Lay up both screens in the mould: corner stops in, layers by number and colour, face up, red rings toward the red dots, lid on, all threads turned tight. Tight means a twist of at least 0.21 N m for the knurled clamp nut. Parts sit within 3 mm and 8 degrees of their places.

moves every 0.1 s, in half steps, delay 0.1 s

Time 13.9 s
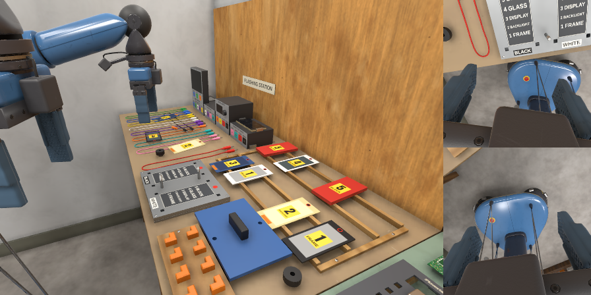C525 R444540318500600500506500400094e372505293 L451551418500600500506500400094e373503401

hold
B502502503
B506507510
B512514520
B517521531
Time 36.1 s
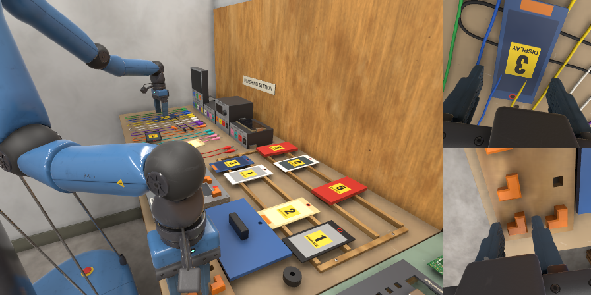C525 R487597319500600500591500540035e415545354 L420597575500600500561500421078e380517509

hold
hold
R500498500500500500477
hold
hold
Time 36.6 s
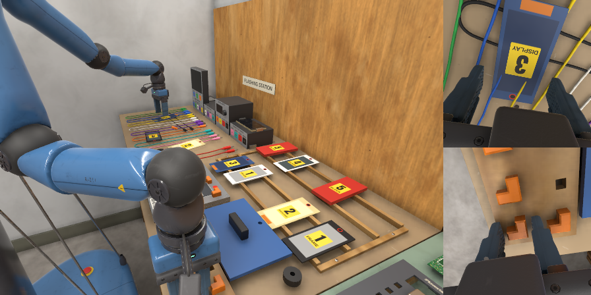C525 R487599319500600500591500540035e415545354 L420597575500600500561500421078e380517509

hold
hold
hold
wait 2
R500486500
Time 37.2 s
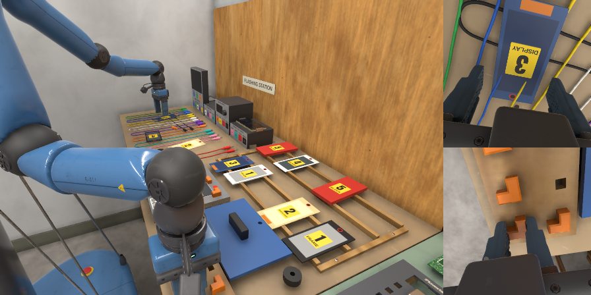C525 R487599319500600500591500540023e415545354 L420597575500600500561500421078e380517509

R498470506500504500500
R489462528500524500500
R476462555502548501500
R467472577502566501500
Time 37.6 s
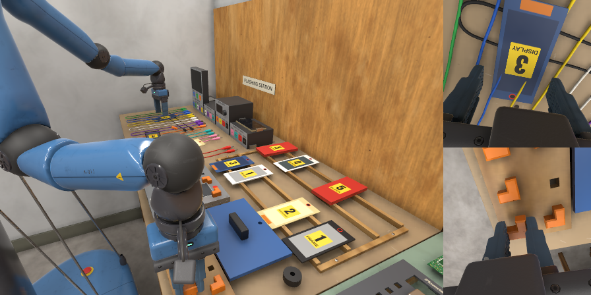C525 R486594322500600500594500533023e414546355 L420597575500600500561500421078e380517509

R462484592500578500500
R459492598500584500500
R457494597502584501500
R461496594502582501500
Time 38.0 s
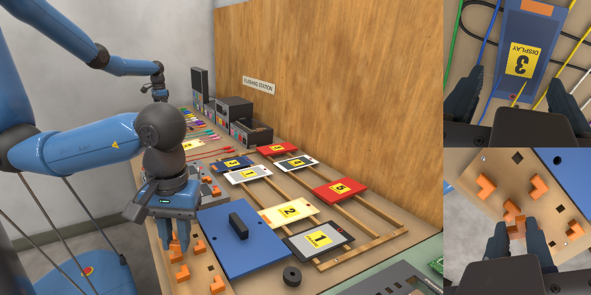C525 R478589341501600499597499477023e402547360 L420597575500600500561500421078e380517509

R462496592502582501500
R462496592502580501500
R462494592503580499500
R462494590503580499500
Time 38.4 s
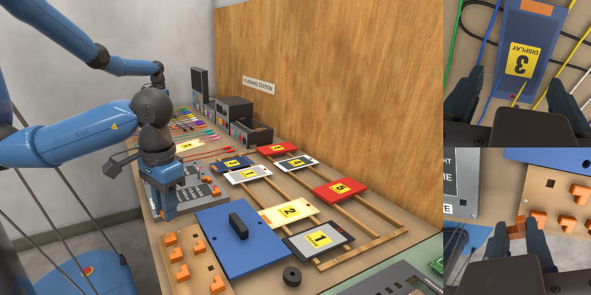C525 R469588362500600499566499425023e391546360 L420597575500600500561500421078e380517509

R463496589502578501500
R465496589502576501500
R465496589502576501500
R465496589502578501500
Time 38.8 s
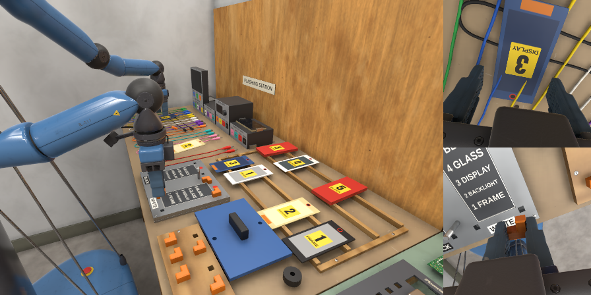C525 R461587381500600499512499401023e388545355 L420597575500600500561500421078e380517509

R465494589502578501500
R464494591502578501500
R463496593502578501500
R462500590502576501500
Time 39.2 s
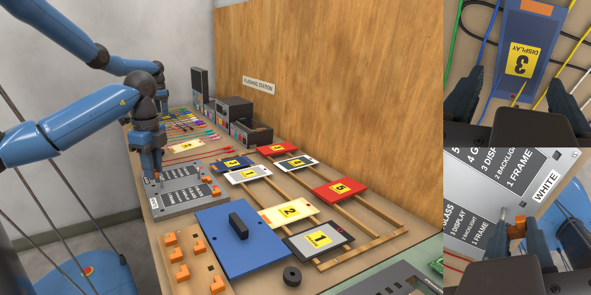C525 R453586401500600499454499411023e393546353 L420597575500600500561500421078e380517509

R466508581502570501500
R473516569502560501500
R479526552502544501500
R486534535502530501500
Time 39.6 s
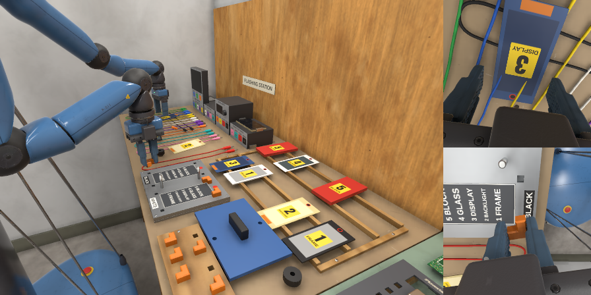C525 R446587418500600499416499446023e399546357 L420597575500600500561500421078e380517509

R495536519503516499500
R499530508501506498500
R499516502500502500500
R500504500
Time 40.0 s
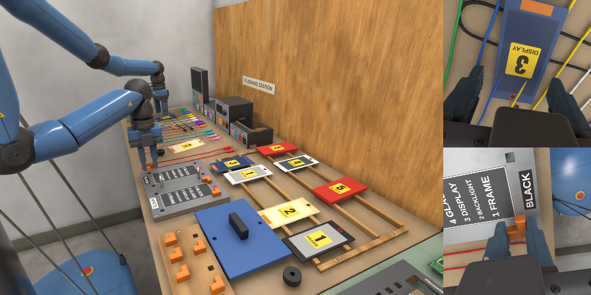C525 R444595423500600500409500459023e400546358 L420597575500600500561500421078e380517509

hold
hold
R498506499
R499514497
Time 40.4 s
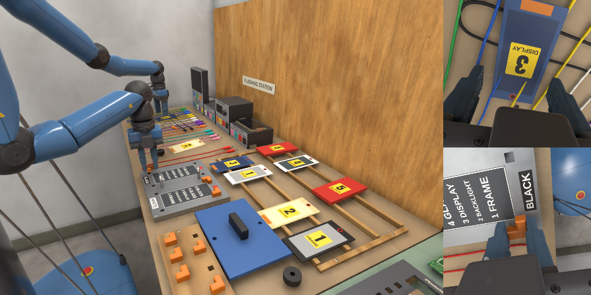C525 R444595423500600500409500459023e400546357 L420597575500600500561500421078e380517509

R499516497
R500514500
R498512499
hold
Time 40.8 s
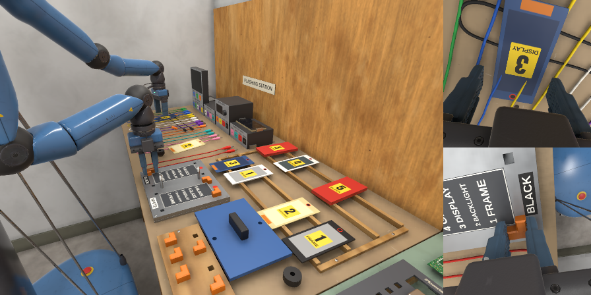C525 R444598423500600500409500459023e400546357 L420597575500600500561500421078e380517509

hold
R500500500
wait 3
R500500500500500500510
R500500500500500500509
hold
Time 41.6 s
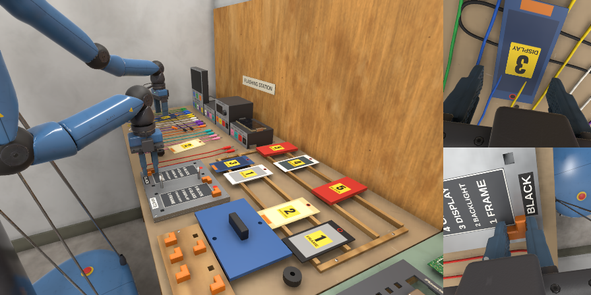C525 R444598423500600500409500459024e400546357 L420597575500600500561500421078e380517509

hold
hold
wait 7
R498486499
R500472494
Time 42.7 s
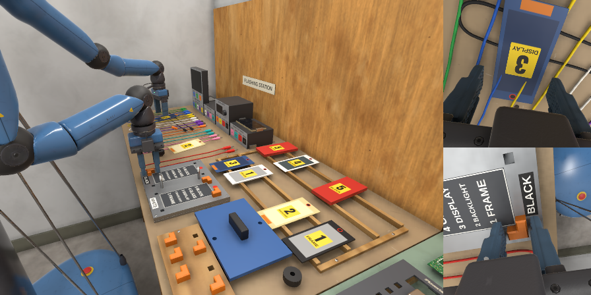C525 R444599423500600500409500459032e400546357 L420597575500600500561500421078e380517509

R510454474
R520444450500500500503
R530458424
R538478403
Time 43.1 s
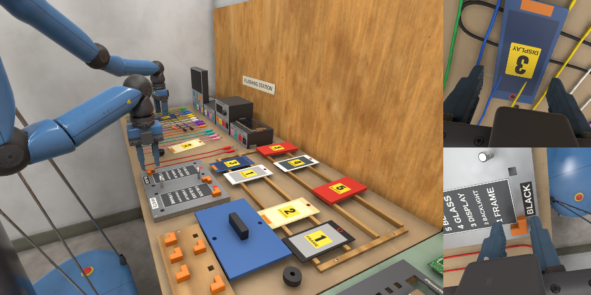C525 R446589418500600500409500459032e398546356 L420597575500600499561500421078e380517509

R541492396
R542502394
R544506395
R544504395
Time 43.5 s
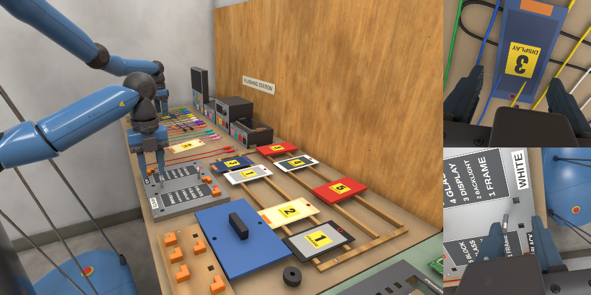C525 R455587396500600501409500459035e390545352 L420597575500600500561500421078e380517509

R544504393
R544506393
R544508395
R540510398
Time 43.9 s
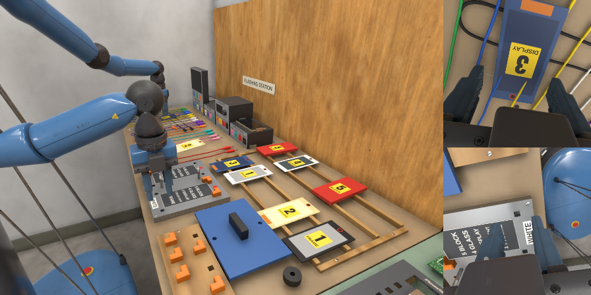C525 R464587373500600501409500459035e388545357 L420597575500600500561500421078e380517509

R534514413
R527520431
R519526456
R510526476
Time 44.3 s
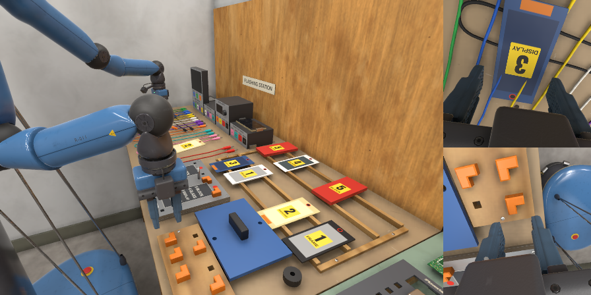C525 R472590354500600501409500459035e394546361 L420597575500600500561500421078e380517509

R504516489
hold
hold
hold
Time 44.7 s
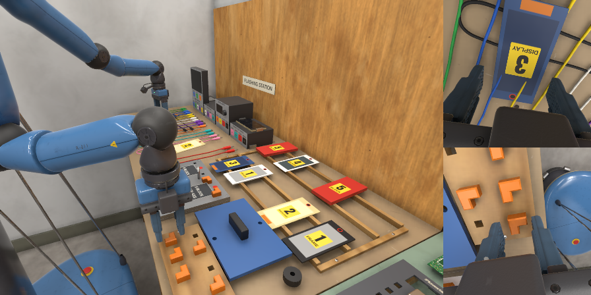C525 R473594351500600500409500459035e395546361 L420597575500600500561500421078e380517509

R498510499
R498518499
R498522499
R500520500
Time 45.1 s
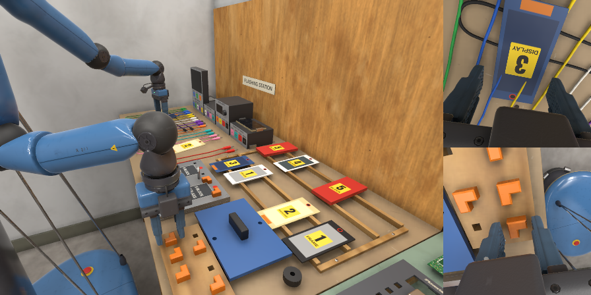C525 R473597351500600500409500459035e394546361 L420597575500600500561500421078e380517509

R500512500
hold
hold
R500500500500500500477
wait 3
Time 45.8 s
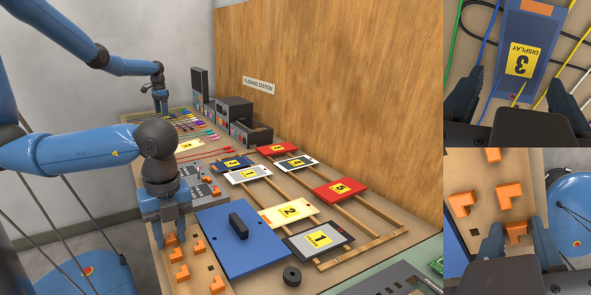C525 R473599351500600500409500459035e394546361 L420597575500600500561500421078e380517509

hold
hold
hold
hold
R498484499
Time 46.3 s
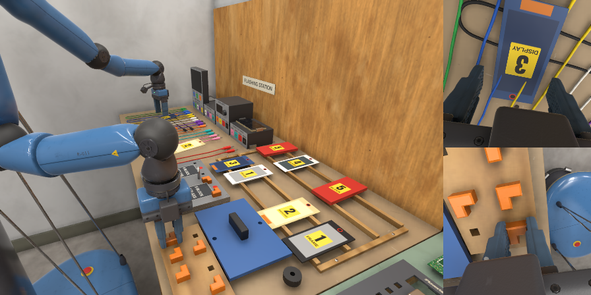C525 R473599351500600500409500459023e394546361 L420597575500600500561500421078e380517509

R497472501500494500500
R493474517500466500500
R489480534500434500500
R484490541500418500500
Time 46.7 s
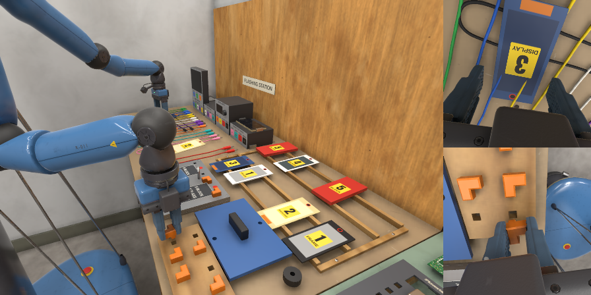C525 R472594353500600500418500443023e394546361 L420597575500600500561500421078e380517509

R483496543500414500500
R483498543500412500500
R483500543502412501500
R485500544502412501500
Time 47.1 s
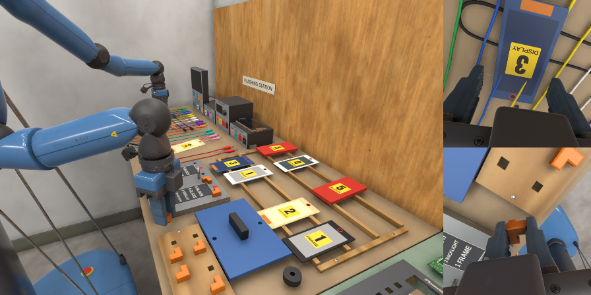C525 R468593363500600500470500405023e390546360 L420597575500600500561500421078e380517509

R485500544500412500500
R483500543500412500500
R484500541500412500500
R484500541502412501500
